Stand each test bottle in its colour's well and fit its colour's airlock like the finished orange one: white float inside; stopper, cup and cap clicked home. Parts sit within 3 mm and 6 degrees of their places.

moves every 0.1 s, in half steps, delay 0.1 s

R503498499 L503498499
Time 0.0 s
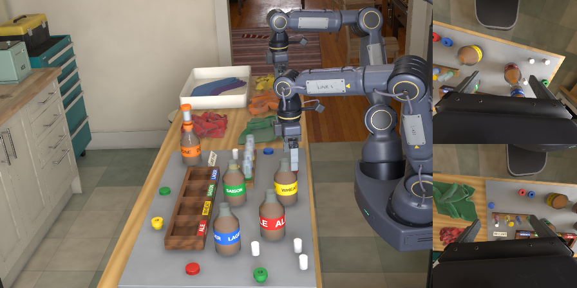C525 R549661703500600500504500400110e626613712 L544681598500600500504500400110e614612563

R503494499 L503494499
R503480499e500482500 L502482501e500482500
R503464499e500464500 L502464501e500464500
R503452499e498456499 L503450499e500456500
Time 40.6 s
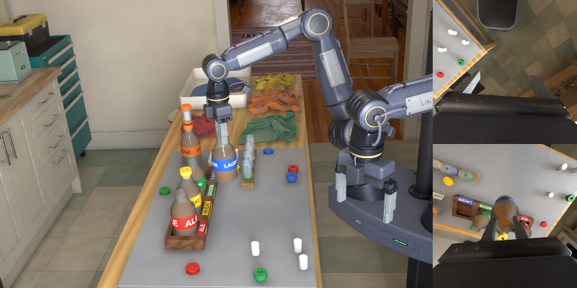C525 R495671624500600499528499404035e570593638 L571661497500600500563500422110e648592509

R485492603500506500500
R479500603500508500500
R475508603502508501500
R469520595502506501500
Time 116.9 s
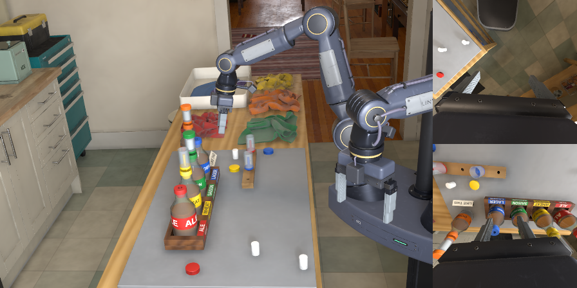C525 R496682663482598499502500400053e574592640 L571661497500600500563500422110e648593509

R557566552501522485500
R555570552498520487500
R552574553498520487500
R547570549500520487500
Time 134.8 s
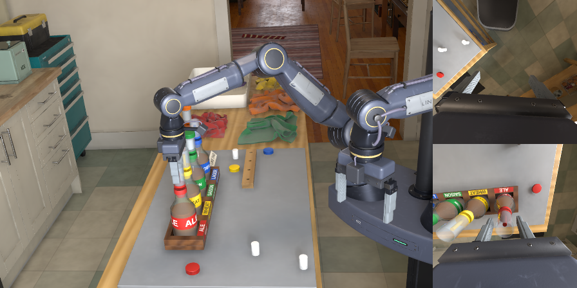C525 R462684590500600500489500401051e534611620 L571661497500600500563500422110e648592509

R508436496
R535430482500494500500
R565444469500486500500
R585470458500480500500
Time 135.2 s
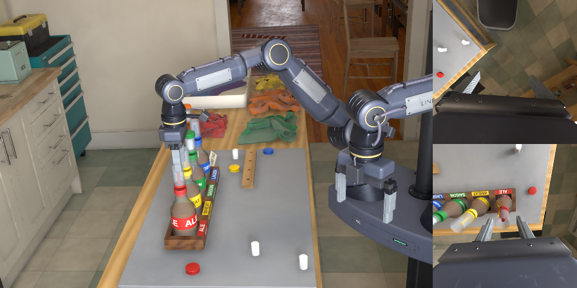C525 R466672587500600500492500400051e537608620 L571661497500600500563500422110e648592509

R596498451500478500497
R598520450501476498500
R596532451501476498500
R591540454498478499496
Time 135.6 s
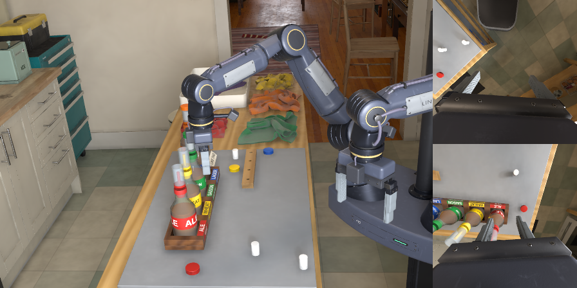C525 R486673577500600500509500400048e547600623 L571661497500600500563500422110e648592509

R588546455498478499497
R586550457500478500500
R583556458500476500500e501500496
R583560458500476500500
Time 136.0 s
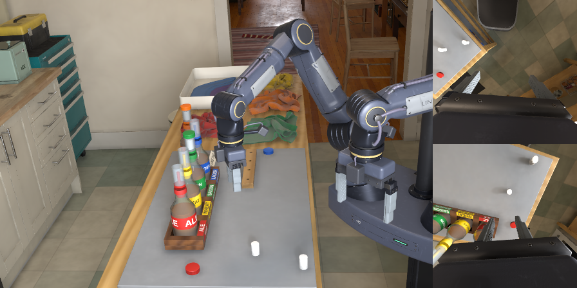C525 R504683567499600500525500403045e552597624 L571661497500600500563500422110e648592509

R580564461501476498500
R576564462499478497500
R576570462498478499500
R573570463500478500500
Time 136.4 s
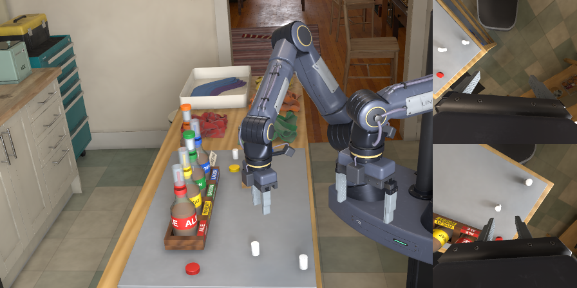C525 R521698559500600500541500409045e551598620 L571661496500600500563500422110e648592509

R573572463500476500500
R571572464498476499500
R568574466498478499500
R560566471500484500500
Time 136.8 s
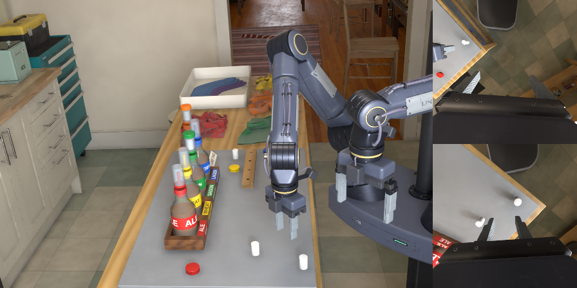C525 R536714551500600500557500418045e546601610 L571661496500600500563500422110e648592509

R550554476500490500500
R530532487
R514512496
R504500501
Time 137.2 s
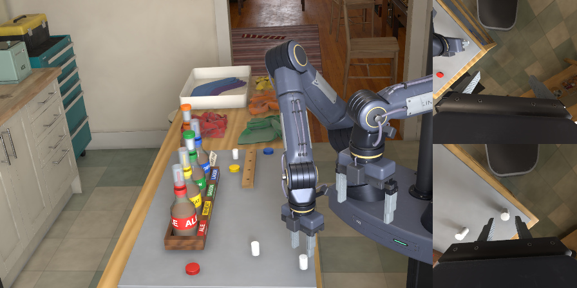C525 R545724546500600500562500421045e544605598 L571661496500600500563500422110e648592509

hold
hold
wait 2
R499500502
hold
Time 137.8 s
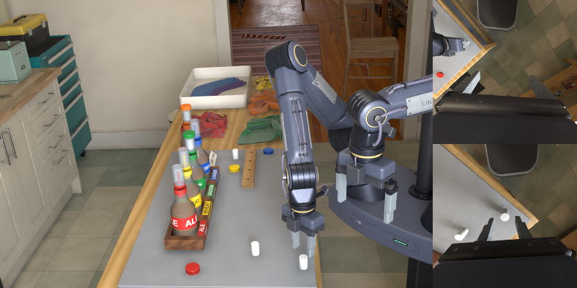C525 R545724547500600500562500421045e544605597 L571661496500600500563500422110e648592509

hold
hold
R501514503500498500500
R501528503
R501530503
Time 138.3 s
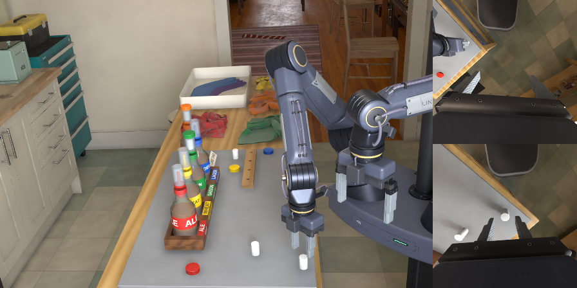C525 R545725547500600500562500422045e543606597 L571661496500600500563500422110e648592509

R502522501e488514486
R502512501
hold
hold
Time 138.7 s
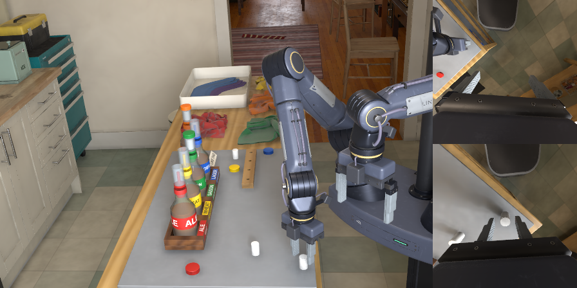C525 R545730547500600500562500422045e541609593 L571661496500600500563500422110e648592509

R501498503499500502475
R501498503
hold
hold
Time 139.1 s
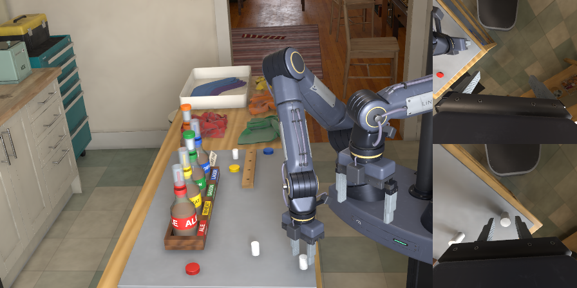C525 R545730547500600500562500422045e541608593 L571661496500600500563500422110e648592509

hold
hold
hold
hold
R494468504500500500496
